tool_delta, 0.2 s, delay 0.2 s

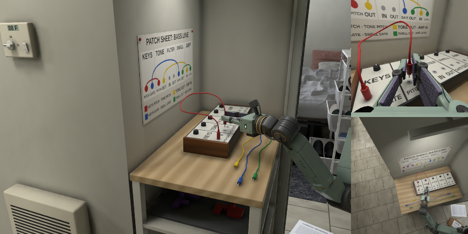R 189 373 1081, -63 8 78, 78 -1 63, 11. Base. Camera 484, -1 32 95, 100 3 0

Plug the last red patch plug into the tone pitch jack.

R489500500500500500489 B500500500
